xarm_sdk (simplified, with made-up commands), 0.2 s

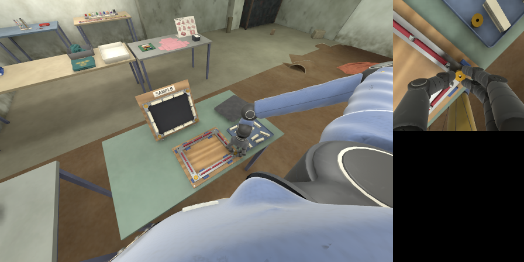R 418 -455 54, -3 -3 -100, -71 -70 4, 12, tips 0 -18 176, 15 16 178, -15 17 178. Base. Camera 123 -39 872, 56 -23 -80, -39 -92 0
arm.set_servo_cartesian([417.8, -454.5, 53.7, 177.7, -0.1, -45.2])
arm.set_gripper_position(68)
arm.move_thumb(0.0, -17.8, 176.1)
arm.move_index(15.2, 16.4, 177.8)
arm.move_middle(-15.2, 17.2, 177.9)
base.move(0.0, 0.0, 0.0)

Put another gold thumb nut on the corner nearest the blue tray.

arm.set_servo_cartesian([418.2, -454.4, 53.3, 177.8, -0.2, -47.0])
arm.set_gripper_position(80)
arm.move_thumb(0.0, -19.5, 176.2)
arm.move_index(15.2, 17.9, 177.8)
arm.move_middle(-15.2, 18.8, 177.9)
